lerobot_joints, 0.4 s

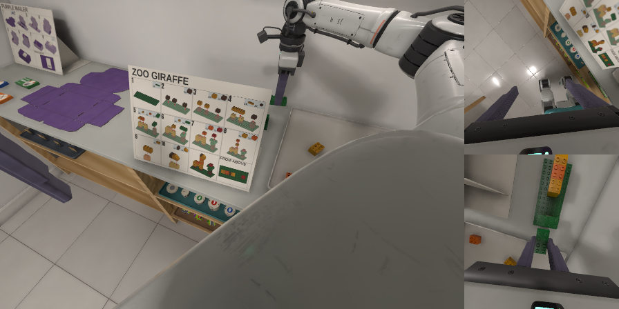R joints 98 70 -97 76 -87 92 -36, 472 -516 128, -1 0 -100, 66 -75 -1, 30. L joints 120 39 -87 114 121 -100 78, 346 139 295, 0 0 -100, 0 -100 0, 128. Torso joints 338. Base. Head -37 52. Camera 130 -45 500, 49 -37 -78, -60 -80 0
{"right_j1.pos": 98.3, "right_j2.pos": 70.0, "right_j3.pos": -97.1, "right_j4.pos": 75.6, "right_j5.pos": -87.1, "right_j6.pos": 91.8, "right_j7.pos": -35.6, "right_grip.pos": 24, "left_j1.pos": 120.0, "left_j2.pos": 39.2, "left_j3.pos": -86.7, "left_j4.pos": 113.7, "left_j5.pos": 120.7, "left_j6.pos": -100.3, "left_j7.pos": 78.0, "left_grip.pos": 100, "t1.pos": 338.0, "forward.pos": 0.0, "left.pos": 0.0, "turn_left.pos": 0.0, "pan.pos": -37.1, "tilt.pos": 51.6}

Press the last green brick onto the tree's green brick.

{"right_j1.pos": 97.7, "right_j2.pos": 61.5, "right_j3.pos": -99.4, "right_j4.pos": 68.0, "right_j5.pos": -85.6, "right_j6.pos": 89.0, "right_j7.pos": -32.2, "right_grip.pos": 16, "left_j1.pos": 120.3, "left_j2.pos": 39.1, "left_j3.pos": -86.5, "left_j4.pos": 113.3, "left_j5.pos": 121.1, "left_j6.pos": -100.7, "left_j7.pos": 77.9, "left_grip.pos": 100, "t1.pos": 334.4, "forward.pos": 0.0, "left.pos": 0.0, "turn_left.pos": 0.0, "pan.pos": -37.1, "tilt.pos": 51.6}
